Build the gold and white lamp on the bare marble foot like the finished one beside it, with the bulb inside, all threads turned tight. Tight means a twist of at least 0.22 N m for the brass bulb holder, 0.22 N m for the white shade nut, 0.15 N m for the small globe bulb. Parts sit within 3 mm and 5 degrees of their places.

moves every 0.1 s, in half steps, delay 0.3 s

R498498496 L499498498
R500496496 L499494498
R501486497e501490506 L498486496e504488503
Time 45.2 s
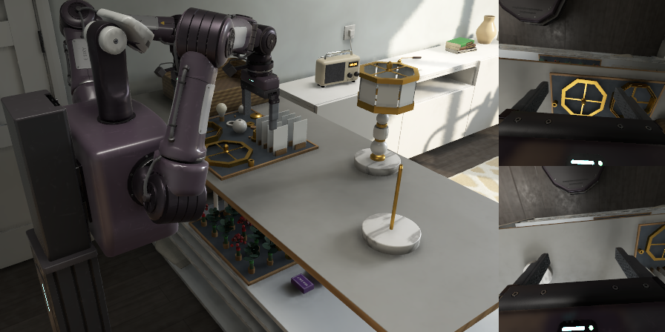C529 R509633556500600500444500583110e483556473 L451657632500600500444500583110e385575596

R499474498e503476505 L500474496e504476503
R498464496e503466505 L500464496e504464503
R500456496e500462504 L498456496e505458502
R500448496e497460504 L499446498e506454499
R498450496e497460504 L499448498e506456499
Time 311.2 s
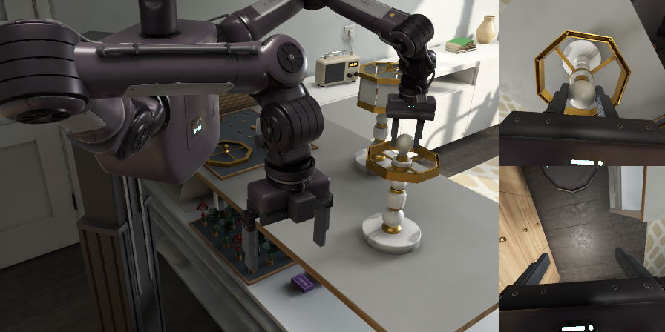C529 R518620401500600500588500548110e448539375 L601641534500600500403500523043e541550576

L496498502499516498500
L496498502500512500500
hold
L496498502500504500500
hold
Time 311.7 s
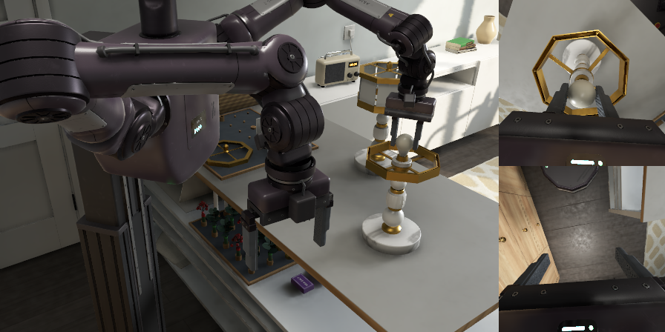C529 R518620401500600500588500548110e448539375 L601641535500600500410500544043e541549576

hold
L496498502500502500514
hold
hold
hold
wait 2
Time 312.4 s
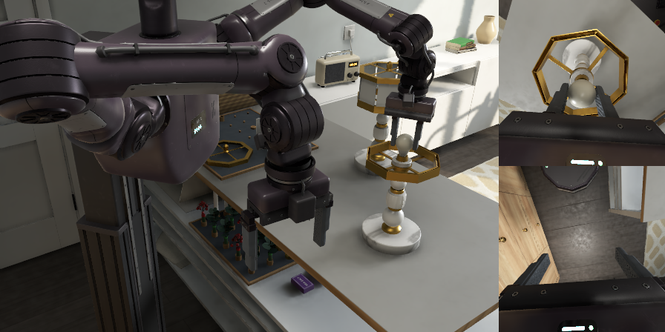C529 R518620401500600500588500548110e448539375 L601641535500600500411500546043e541549576

L497494499
L497480499
L498462501
L497444506
L496440518500498500500
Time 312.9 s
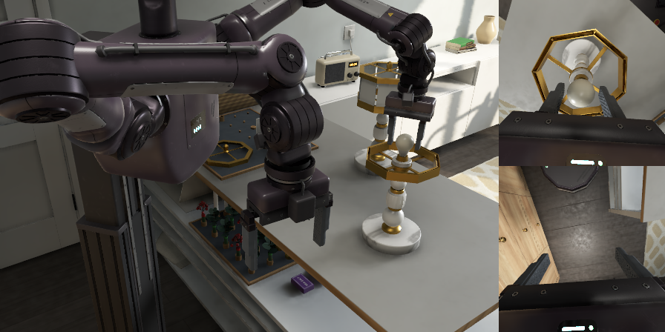C529 R518620401500600500588500548110e448539375 L600640535500600500412500547057e541548576

L494468553499490498500
L492504586498480496500
L490530612496466493500
L489544622493452492500
L488552620490444490500e452584592
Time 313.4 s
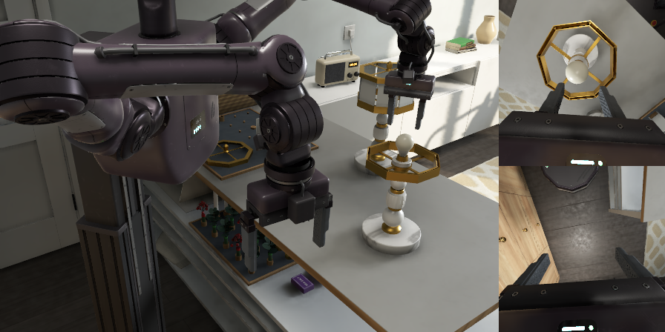C529 R517621401500600500588500548110e448539375 L600630543501600500409501542057e537545579

L486554617491438487490e444606589
L480558615490432490500e434608576
L475560614486428491482e430598560
L466564609483426493500e424586545
L455568602485422497490e421568536
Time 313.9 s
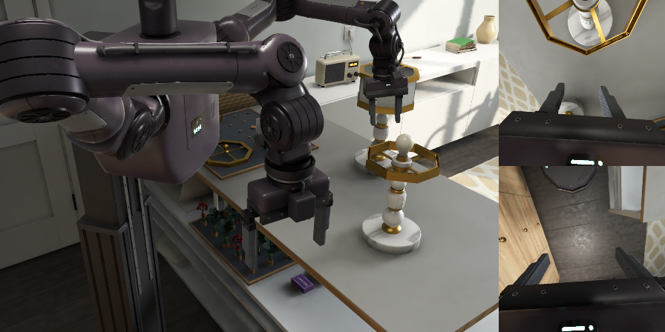C529 R518620401500600500588500548110e448540375 L597643575512599495401512492057e523564605

L437568591485420501500e421548527
L421564581484422504492e416532520
L408556577487422509500e422518515
L401546574489422513500e428506509
L399536577492424515500e435492506
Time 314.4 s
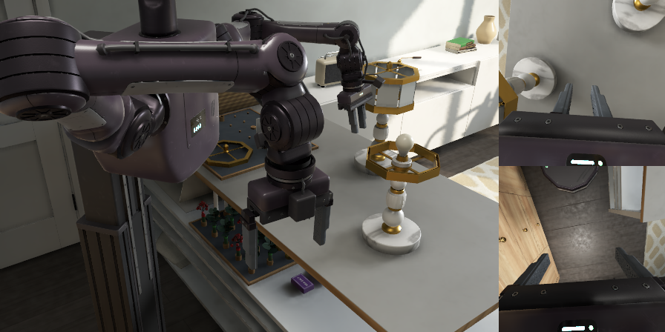C529 R518620401500600500588500548110e448539375 L584662604520598492434507425023e500586617

L399528586495426516500e447480503
L403520593498430517500e462466502
Re503496501 L408516599500434516497e480458501
L412516602501438515497
L417514599502446512497
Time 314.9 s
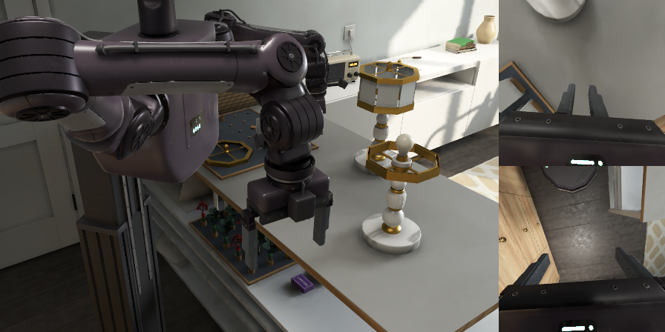C529 R518620401500600500588500548110e449539375 L557674627511599496502495400022e480587619

L427514592502458508500
L439514576501468506500
L458514552502480504500
L475514529503492501500
L489508513
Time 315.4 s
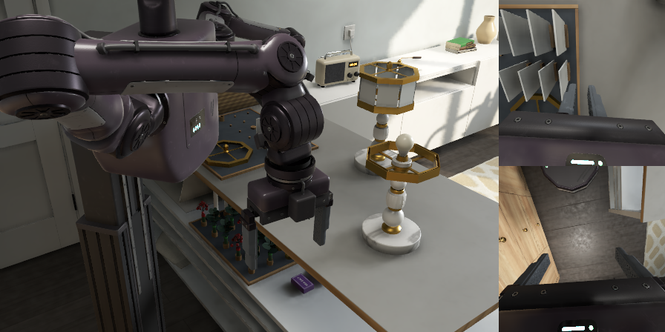C529 R518620401500600500588500548110e449539375 L534678654501600499551499414019e475580619

L495500503500500500500
hold
hold
hold
hold
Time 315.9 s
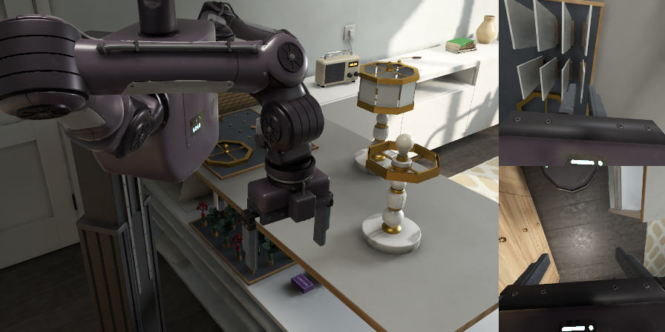C529 R518620401500600500588500548110e449539375 L530681661500600500556500417019e477580620

L498498496e499506498
L499498494e496510497
Le499504503
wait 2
L497502499
L497514499
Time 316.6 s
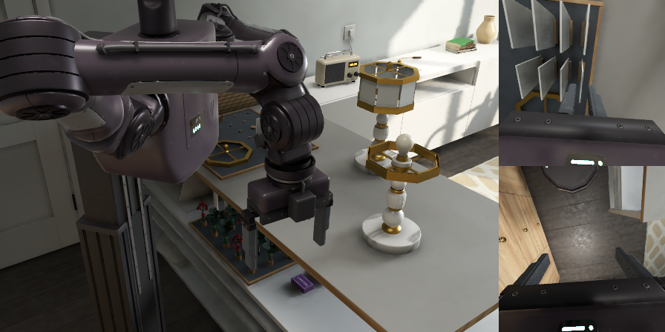C529 R518620401500600500588500548110e449539375 L530681660500600500556500417019e476581619

L497530499
L495546498
L494554497
L496542497
L499524498
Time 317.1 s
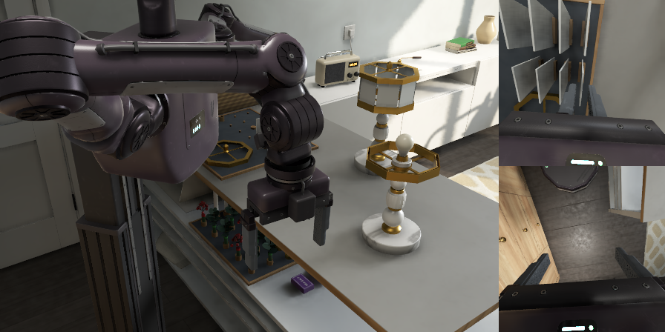C529 R518620401500600500588500548110e449539375 L530684660500600500556500417019e477582620

L497508499
L497500499502500499481
hold
hold
L497498499
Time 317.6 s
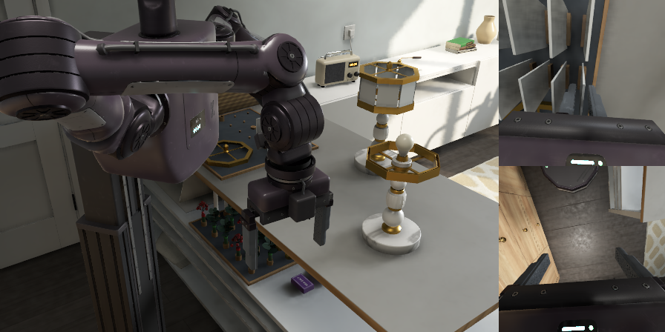C529 R518620401500600500588500548110e449539375 L530694660500600500556500417019e481584620

hold
hold
L497496499
L497482499
L498464496e481498499
L495444487
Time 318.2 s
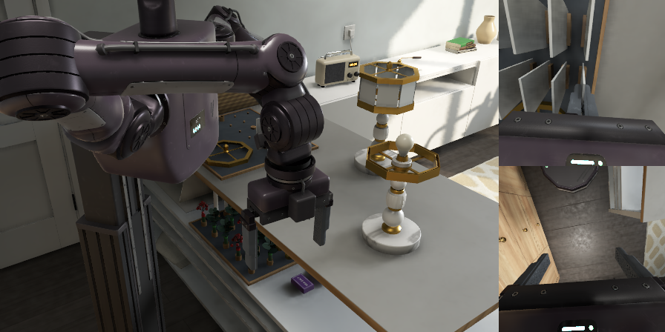C529 R518620401500600500588500548110e449539375 L530694660500600500556500417002e481584620

L491430471497500499500
L485436433493500499500
Re504498503 L482450399490500499500e438476490
L482462378484500495500e445466486
L482468366477500494500e451472485
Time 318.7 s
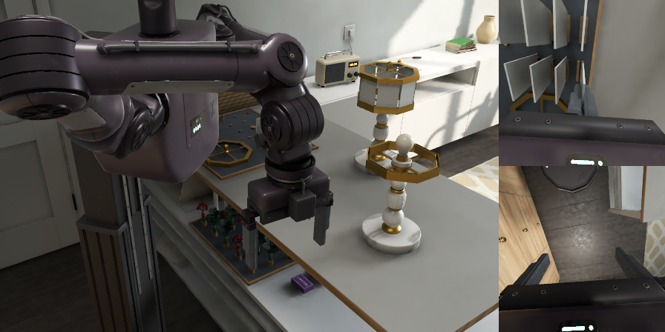C529 R518620401500600500588500548110e449539375 L529683657501600500556499417002e473581619

L489472361471500493500e453496484
L495472360467500490500e457496484
L499470360465502489500e467490486
L504466359463502490500e471502488
L511462360463500490500e474522489
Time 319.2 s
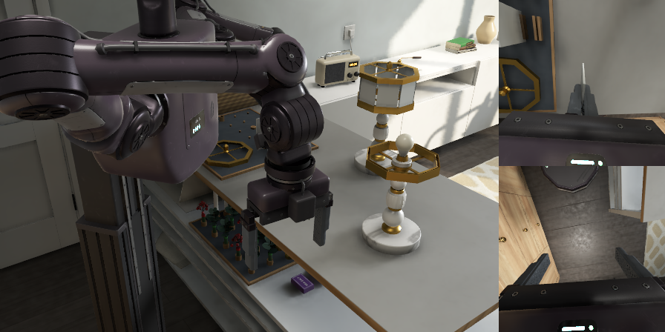C529 R518620401500600500588500548110e449539375 L525672624505599484556484419002e457576615

L516460364464500492500e479528495
L522456368468502492500e490532499
L530452370470502491500e501530502
L536448374476502493500e515534508
L539446379484502495500e533534514
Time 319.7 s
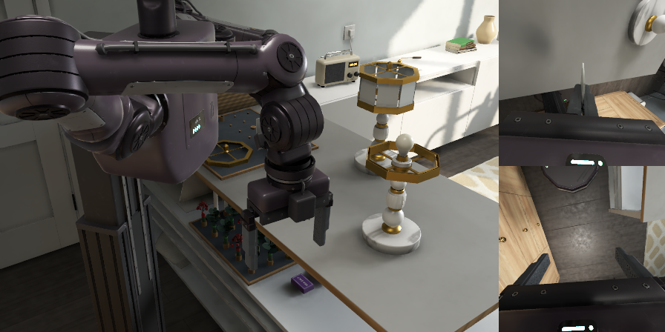C529 R518620401500600500588500548110e449539375 L528663587513588454552454428002e448578612

L545444385491500496500e552530520
L548444390e578520526
L553444396503502501500e613510528
L556444402511502503500
L557446408518500504500
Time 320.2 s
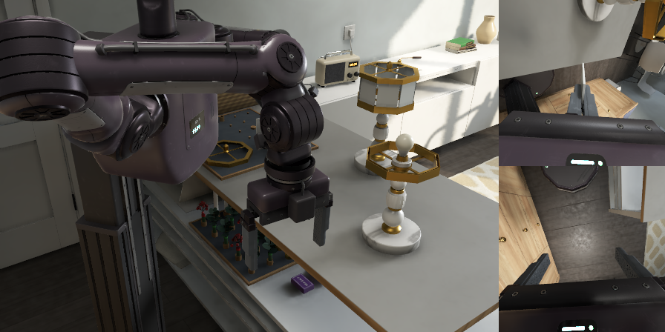C529 R518620401500600500588500548110e449539375 L539649553517577439548439437002e455586615

L558448414521500505500
L560448422523500506500
L560450427525502505500
L565450431528502505500e657434408
L570452435529502507500e629406390
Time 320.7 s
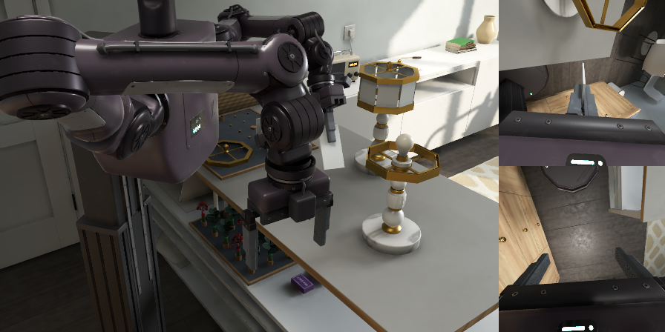C529 R518620401500600500588500548110e449539375 L555634527514585449549449429002e497583618

L576454443532502508500e598386374
L585458454531500506500e568382365
L594466472528500505500e541390365
L600480492525502505500e521406362
L600498517522502504500e511440378
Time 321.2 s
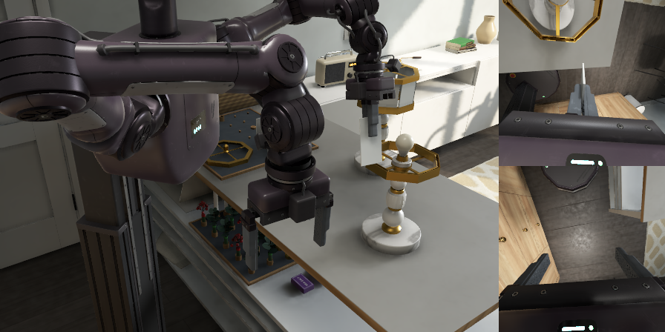C529 R518620401500600500588500548110e448539375 L575621508506596473551474418002e536561592

L592514537517500502500e516480403
L574532544510500501500e522510436
L553544544507502501500
L532546538504502500500
L518542525503502501500
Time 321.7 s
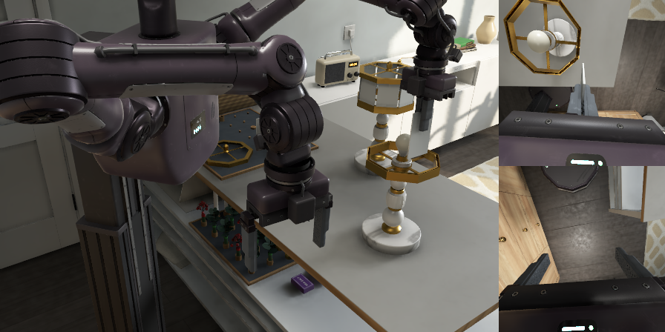C529 R517621400500600500588500548110e448539375 L602617508501600496552496415002e542540559

L508536514
L501526506
L497512504
L496504502
hold
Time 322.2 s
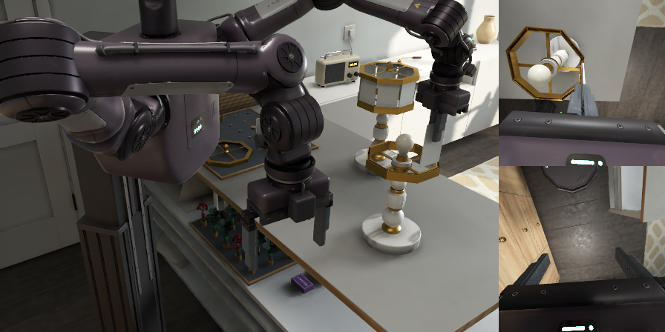C529 R518620401500600500588500548110e448539375 L612629516500600500551500414002e547546554

hold
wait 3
L496498505
hold
hold
hold
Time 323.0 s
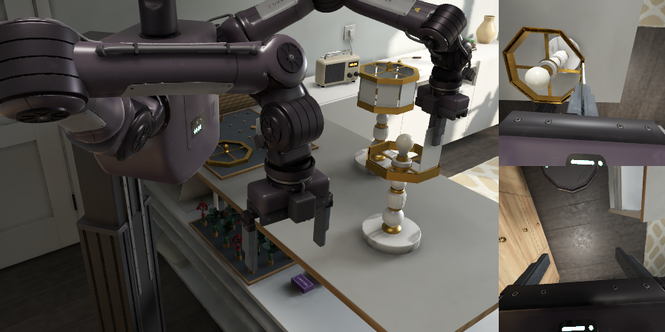C529 R518620401500600500588500548110e448539375 L612631516500600500551500414002e547547555

L498502501
L498506501
L498508501
L498508501
L499508503
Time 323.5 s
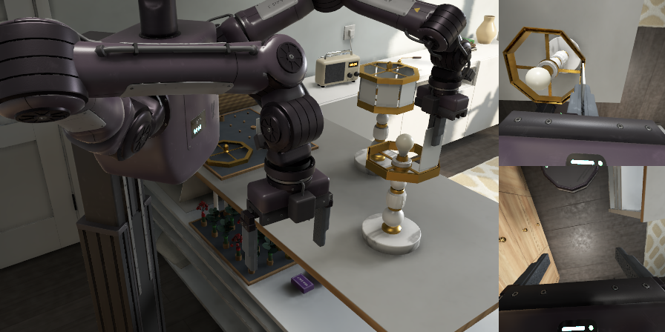C529 R518620401500600500588500548110e448539375 L612631517500600500551500414002e547547555

L499510503
L496510502
L496510500
L496510502
L496510502
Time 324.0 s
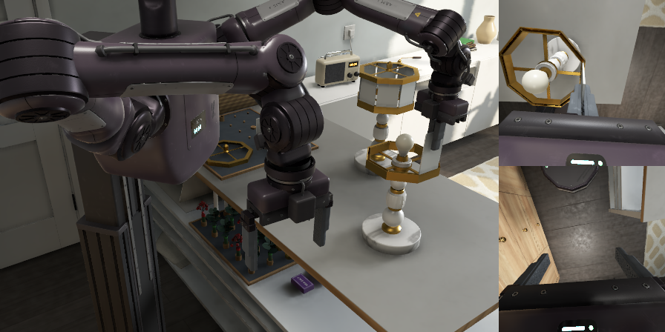C529 R518620401500600500588500548110e448539375 L612634517500600500551500414002e548548555

L496508502
L496508502
L496506502
hold
hold
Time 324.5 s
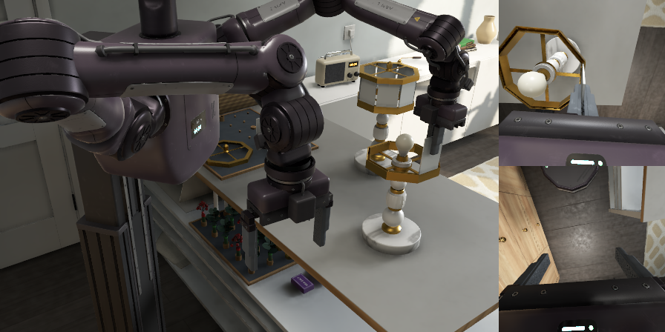C529 R518620401500600500588500548110e448539375 L612637517500600500551500414002e548550556

L496500502500500500518
hold
hold
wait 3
L498498501
hold
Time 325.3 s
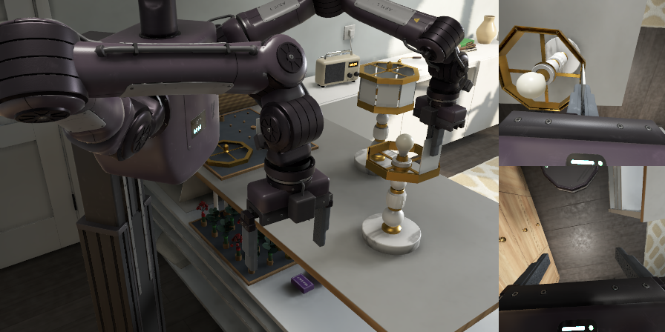C529 R518620401500600500588500548110e448539375 L612637517500600500551500414009e548550556

L498490501
L496474502
L496450502
L496426500
L497428515
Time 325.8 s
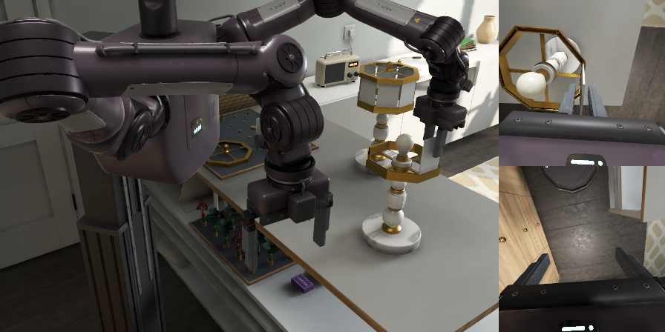C529 R518620401500600500588500548110e448539375 L612637517500600500551500414020e548550556

L500454543
L502482579500498496500
L502502610497498490500
L499518628495500487500
L492526634495500482500
